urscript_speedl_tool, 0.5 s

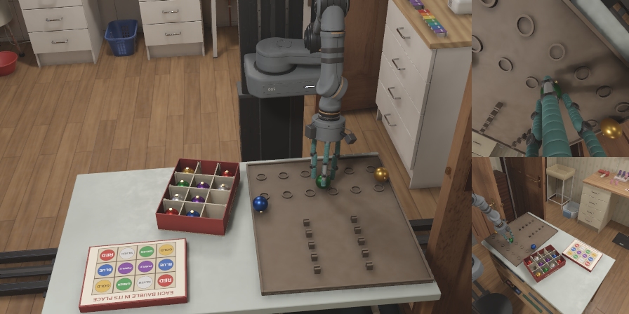R 224 1116 1335, -6 97 -23, 10 23 97, 51. Base. Camera 1164, -3 61 79, 100 4 0

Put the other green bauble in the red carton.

speedl(in_tool([0.003, -0.043, 0.031, 0.00, -0.10, 0.01]), a=5)
rq_move(153)
set_base([0.000, 0.000, 0.000])
